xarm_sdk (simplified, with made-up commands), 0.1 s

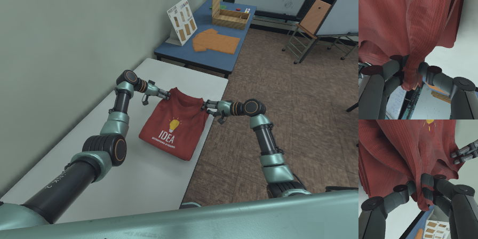R 574 -184 149, 51 66 -55, 18 55 82, 4, tips 0 -11 145, 12 11 146, -12 10 146. L 691 6 149, 23 -69 -69, 72 60 -36, 1, tips 0 7 142, 12 -11 146, -12 -11 146. Base. Head -6 54. Camera 127 -8 710, 58 -6 -81, -10 -100 0
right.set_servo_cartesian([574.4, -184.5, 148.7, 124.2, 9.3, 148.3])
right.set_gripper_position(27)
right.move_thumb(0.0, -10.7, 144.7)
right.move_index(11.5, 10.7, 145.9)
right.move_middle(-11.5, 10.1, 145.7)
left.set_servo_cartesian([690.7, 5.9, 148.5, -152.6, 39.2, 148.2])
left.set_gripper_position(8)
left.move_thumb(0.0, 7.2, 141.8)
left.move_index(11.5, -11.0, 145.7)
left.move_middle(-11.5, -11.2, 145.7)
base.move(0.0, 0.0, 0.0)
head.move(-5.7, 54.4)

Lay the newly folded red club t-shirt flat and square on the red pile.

right.set_servo_cartesian([580.9, -188.6, 141.5, 124.2, 8.1, 148.3])
right.set_gripper_position(0)
right.move_thumb(0.0, 1.2, 139.3)
right.move_index(11.5, 1.6, 142.5)
right.move_middle(-11.5, 0.3, 141.7)
left.set_servo_cartesian([697.8, 1.8, 142.2, -153.2, 38.9, 148.3])
left.set_gripper_position(0)
left.move_thumb(0.0, -14.9, 128.7)
left.move_index(11.5, 9.8, 135.3)
left.move_middle(-11.5, 9.8, 135.3)
